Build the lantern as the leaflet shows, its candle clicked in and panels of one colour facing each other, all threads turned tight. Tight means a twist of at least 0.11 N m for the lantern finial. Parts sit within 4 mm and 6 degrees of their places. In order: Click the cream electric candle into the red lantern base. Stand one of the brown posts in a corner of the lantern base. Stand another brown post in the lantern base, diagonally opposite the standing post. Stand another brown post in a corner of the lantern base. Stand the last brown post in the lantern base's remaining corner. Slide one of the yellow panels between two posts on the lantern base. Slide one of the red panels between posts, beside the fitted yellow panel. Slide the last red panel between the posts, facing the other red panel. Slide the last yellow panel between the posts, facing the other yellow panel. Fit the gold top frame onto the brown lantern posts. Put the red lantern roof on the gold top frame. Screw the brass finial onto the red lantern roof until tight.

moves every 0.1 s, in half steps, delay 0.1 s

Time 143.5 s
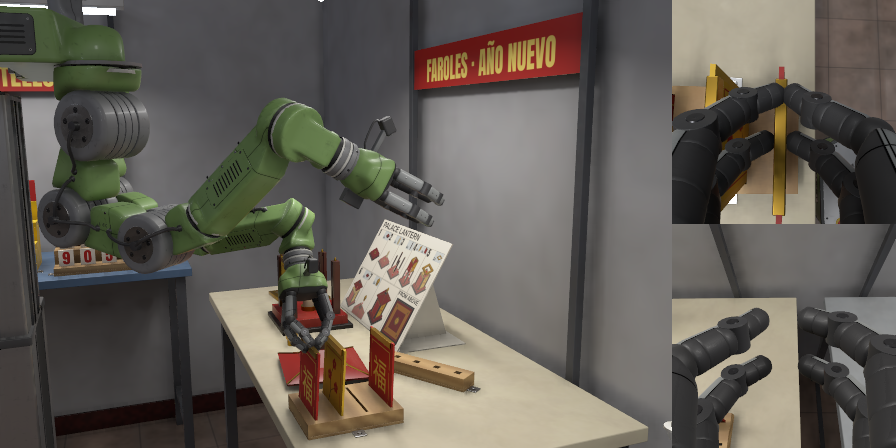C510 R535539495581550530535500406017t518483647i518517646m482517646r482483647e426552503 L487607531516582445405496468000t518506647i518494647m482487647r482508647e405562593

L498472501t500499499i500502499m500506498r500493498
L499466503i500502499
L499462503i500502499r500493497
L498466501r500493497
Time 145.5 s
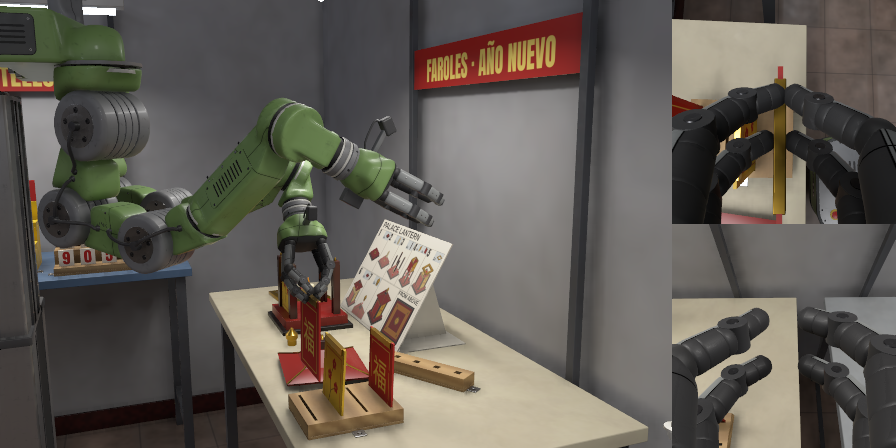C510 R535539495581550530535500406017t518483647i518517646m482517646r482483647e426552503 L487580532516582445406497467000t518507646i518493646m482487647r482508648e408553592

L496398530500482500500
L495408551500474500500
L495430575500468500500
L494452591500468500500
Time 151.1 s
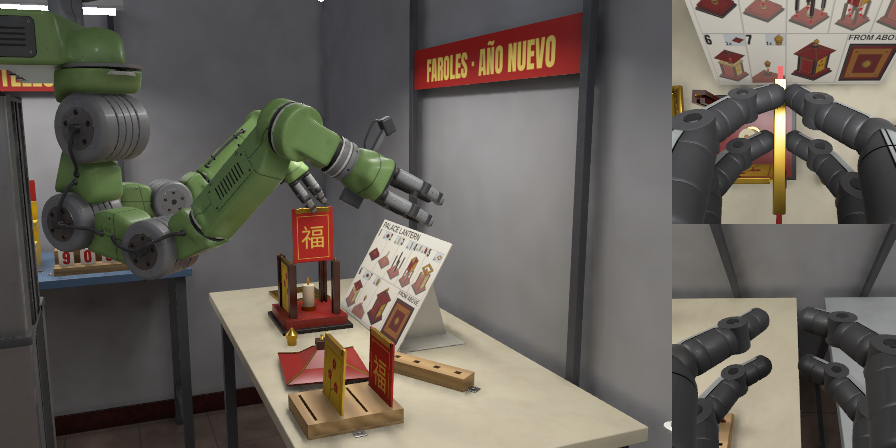C510 R535539495581550530535500406017t518483647i518517646m482517646r482483647e428554502 L487561672555582517529500404000t518507646i518493646m482487647r482508648e398551626

hold
L498500501
L498504501
L497508499
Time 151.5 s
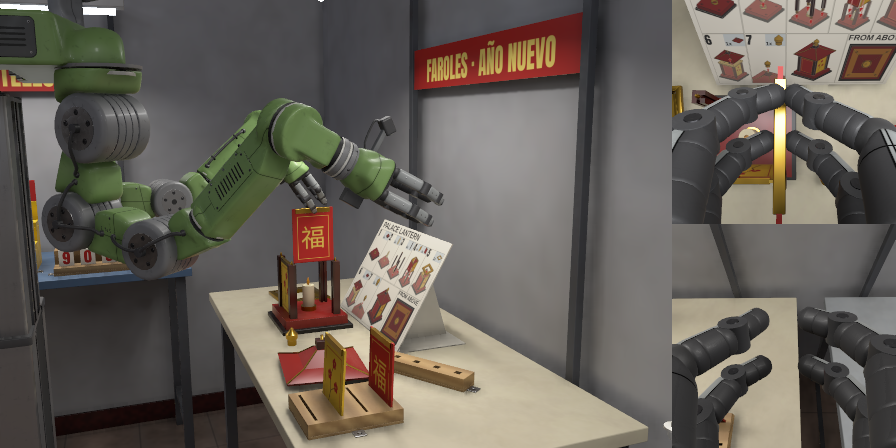C510 R535539495581550530535500406017t518483647i518517646m482517646r482483647e428554502 L487561672555582517529500404000t518507646i518493646m482487647r482508648e398551626

L497510499
L497510499
L496512500
L496512500
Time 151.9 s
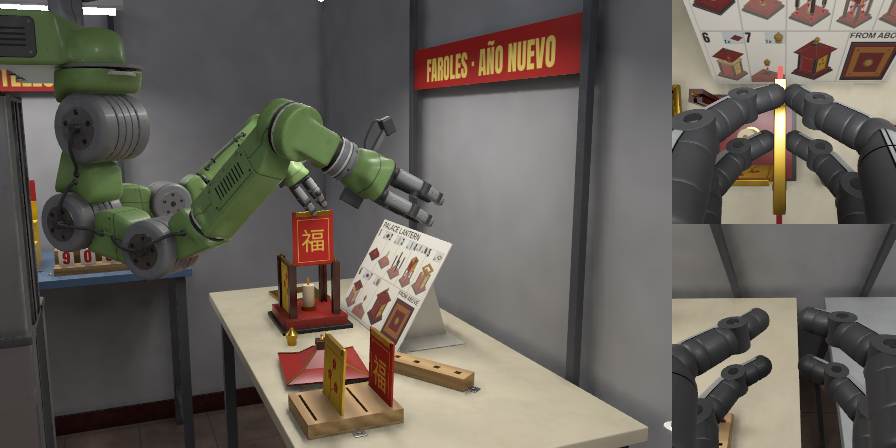C510 R535539495581550530535500406017t518483647i518517646m482517646r482483647e428554502 L487564672555582517529500404000t518507646i518493646m482487647r482508648e398552625

L498508501
hold
hold
hold
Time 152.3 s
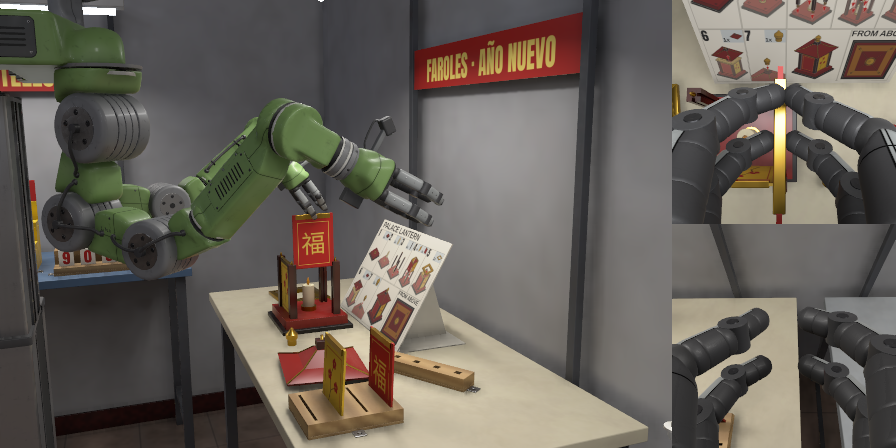C510 R535539495581550530535500406017t518483647i518517646m482517646r482483647e428554502 L487565672555582517529500404000t518507646i518493646m482487647r482508648e397553625

Re495492503 L497516499
L497534499
L496550500
L496558502
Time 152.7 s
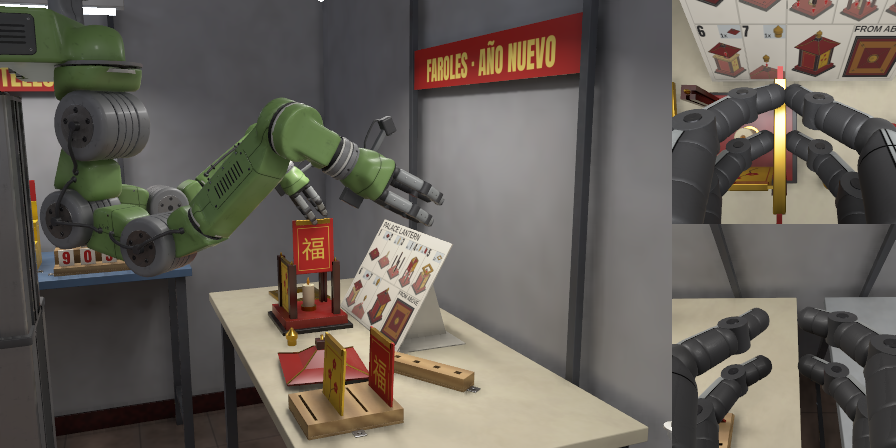C510 R535539495581550530535500406017t518483647i518517646m482517646r482483647e427553502 L487570672555582517529500404000t518507646i518493646m482487647r482508648e396554624

L498566501
L498568501
L497564499
L497560499
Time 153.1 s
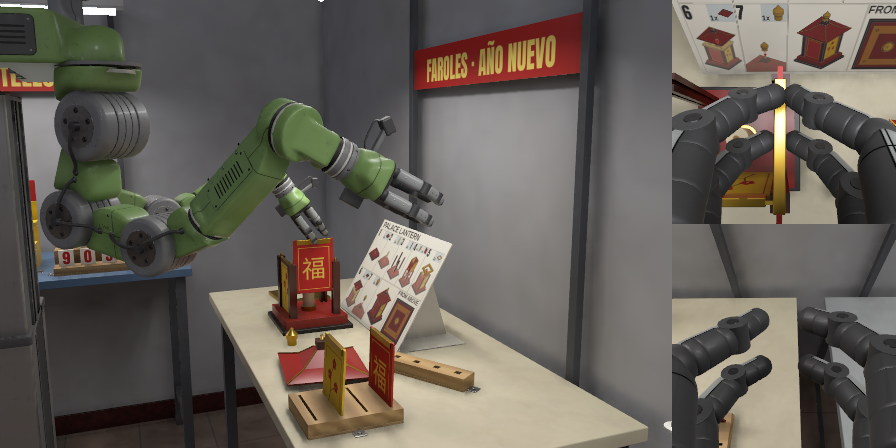C510 R535539495581550530535500406017t518483647i518517646m482517646r482483647e427553502 L487584672554582517529500404000t518507646i518493646m482487647r482508648e393560622

L497552499
L497544499
L498536501500498500500
L498528501
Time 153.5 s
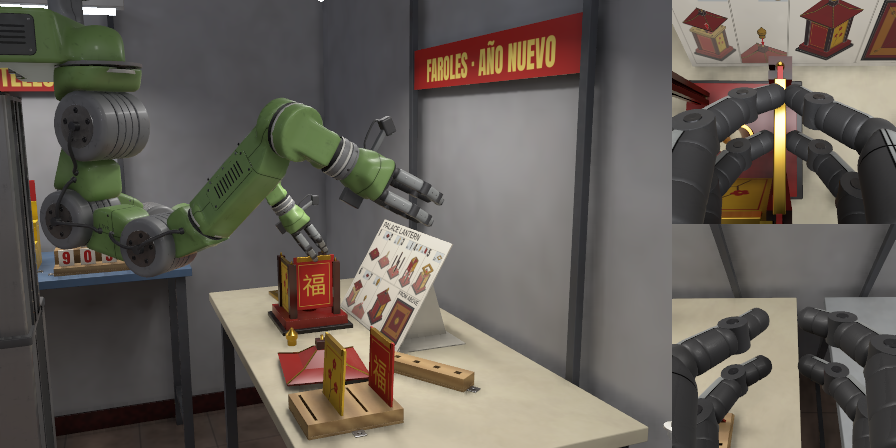C510 R535539495581550530535500406017t518483647i518517646m482517646r482483647e427553502 L487595672554582517530500404000t518507646i518493646m482487647r482508648e391564621

L497518499
L497514499
hold
hold
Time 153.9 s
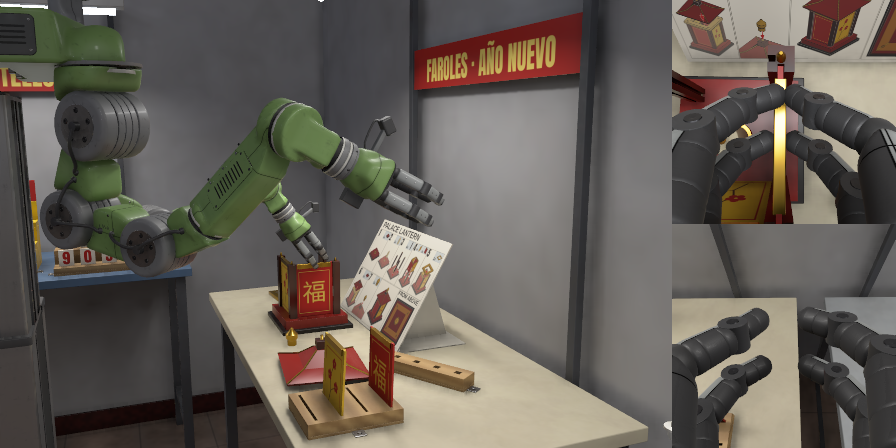C510 R535539495581550530535500406017t518483647i518517646m482517646r482483647e427553502 L487599672554582517530500405000t518507646i518493646m482487647r482508647e390566620

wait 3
Lt500499499i500502499m500506498r500495497
Lt500504500i500497500m500502499r500500499
Lt500509500i500492500m500498499r500507499
Lt500509501i500490501m500496500r500508500
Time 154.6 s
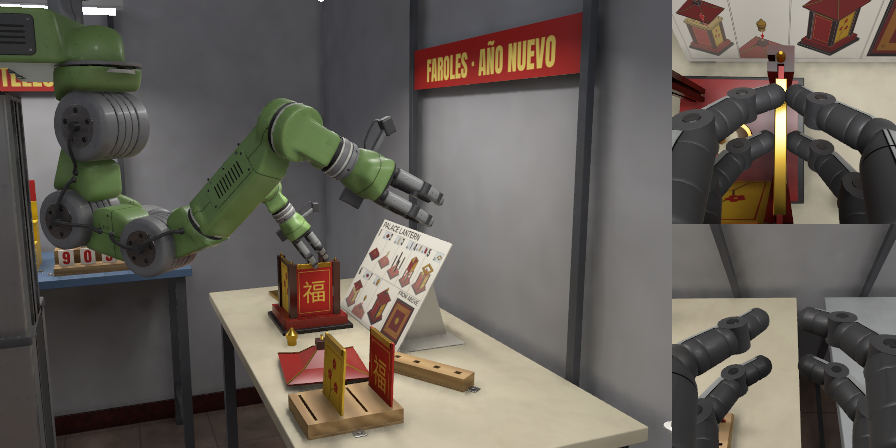C510 R535539495581550530535500406017t518483647i518517646m482517646r482483647e427553502 L487599672554582517530500405000t518509646i518492646m482487647r482509647e390566620

Lm500496500r500508500
Lr500505500
Lt500501500r500502500
hold
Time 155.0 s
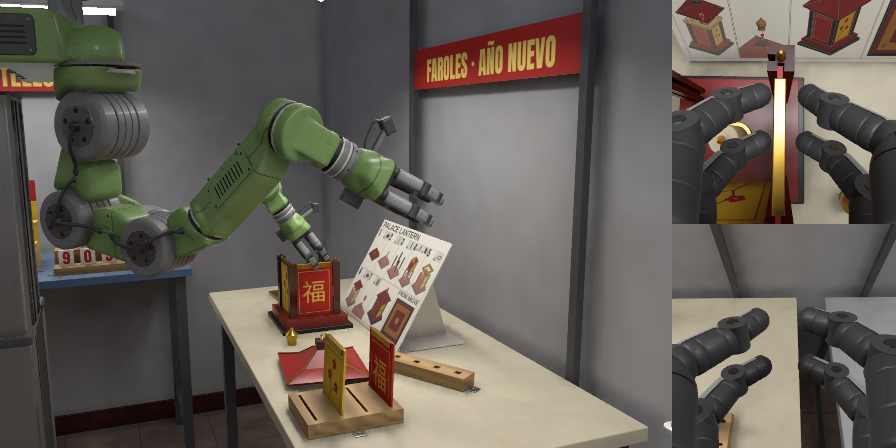C510 R535539495581550530535500406017t518483647i518517646m482517646r482483647e427553502 L487600672554582517530500405017t518516647i518484647m482483647r482517647e390566620

hold
hold
hold
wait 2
L498500501
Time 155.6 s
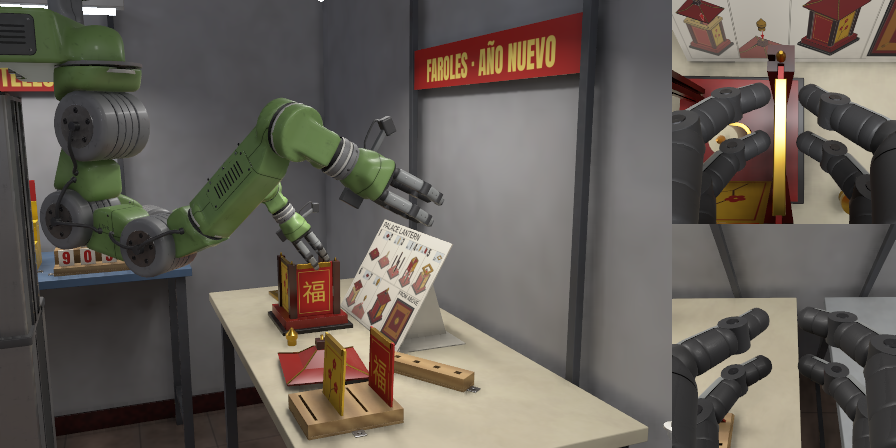C510 R535539495581550530535500406017t518483647i518517646m482517646r482483647e427553502 L487600672554582517530500405017t518517647i518483647m482483647r482517647e390566620

hold
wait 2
L497474493
L495452480500502500500
L501444455499506498500
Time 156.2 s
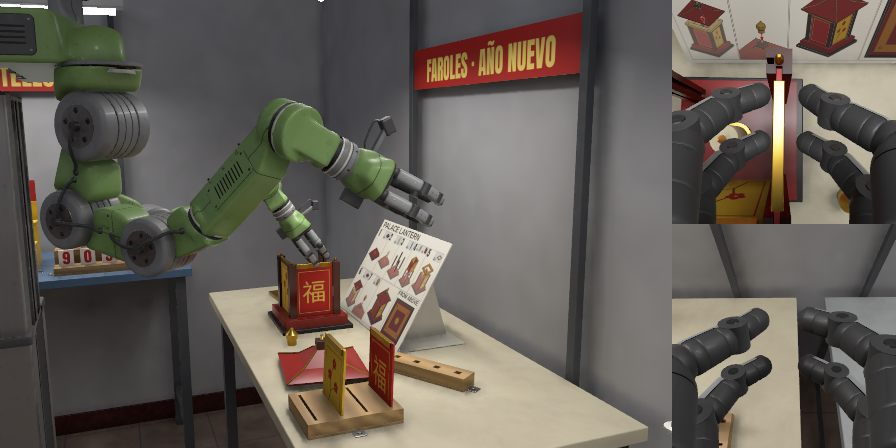C510 R535539495581550530535500406017t518483647i518517646m482517646r482483647e427553502 L487596672554582517530500405017t518517647i518483647m482483647r482517647e390565620

L510450431499514498500
L516466415499524498500
L522480410500532496500
L525490407498538496500
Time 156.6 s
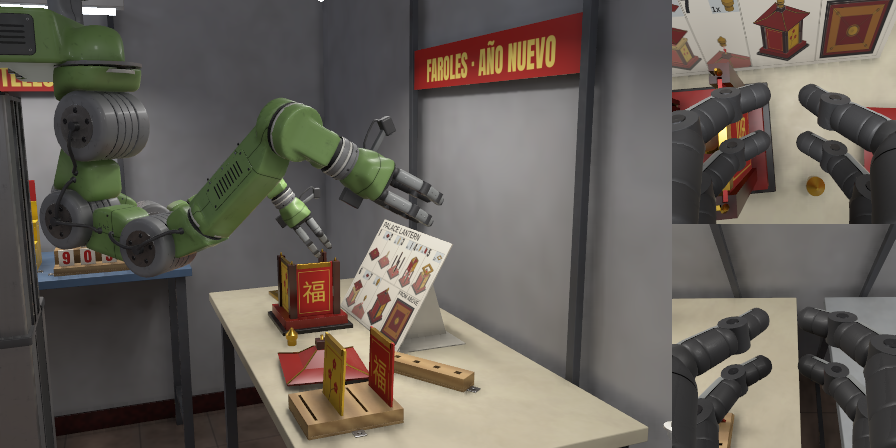C510 R535539495581550530535500406017t518483647i518517646m482517646r482483647e427553502 L490588656557581510518500402017t518517647i518483647m482483647r482517647e389563617

L525496407498538496500
L525498407497538495500
L525500407497538495500
L525498407497538495500
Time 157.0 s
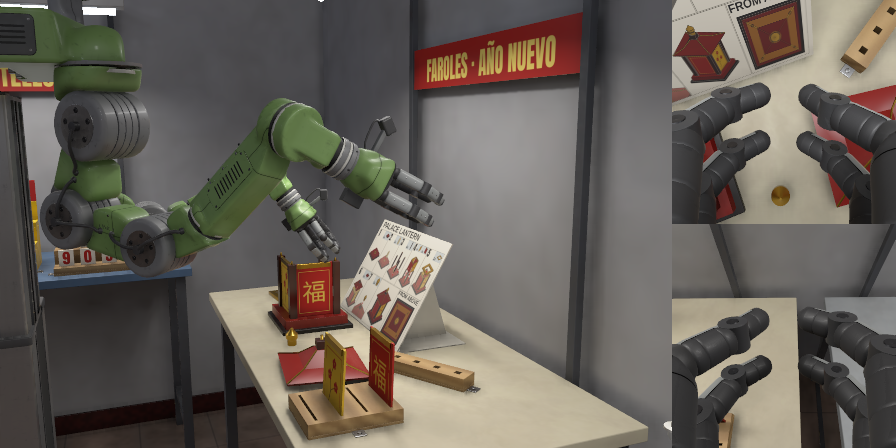C510 R535539495581550530535500406017t518483647i518517646m482517646r482483647e427553502 L496587636560579493490499401017t518517647i518483647m482483647r482517647e390563614

L526498404496540495500
L527498406496538495500
L528498408496538497500
L528496408496538497500
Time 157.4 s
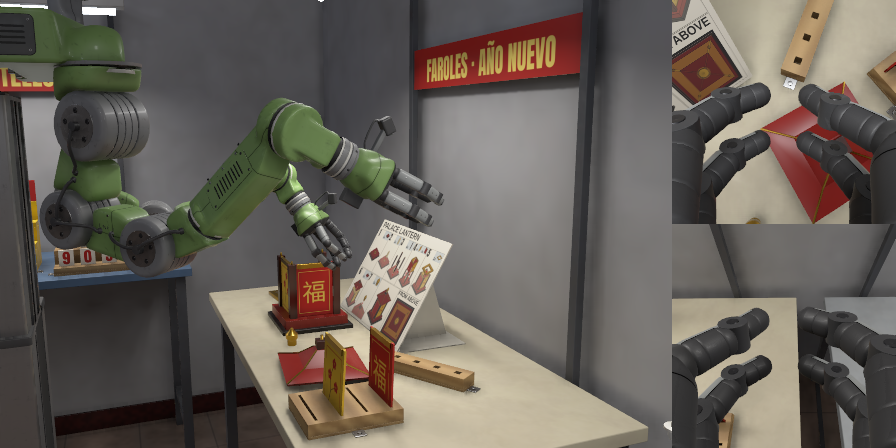C510 R535539495581550530535500406017t518483647i518517646m482517646r482483647e427553502 L502587615558577475463498407017t518517647i518483647m482483647r482517647e394562613

L527496406496538495500
L525496407496538495500
L525498407496538495500
L526498409496538495500
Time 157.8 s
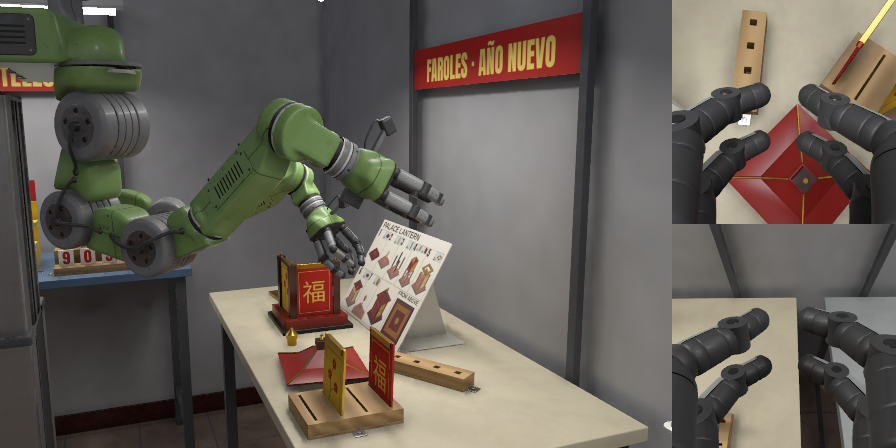C510 R535539495581550530535500406017t518483647i518517646m482517646r482483647e427553502 L508586594550576458438497421017t518517647i518483647m482483647r482517647e402560611

L528498408496538497500
L528496408496538497500
L528498408495536498500
L528502408495536498500
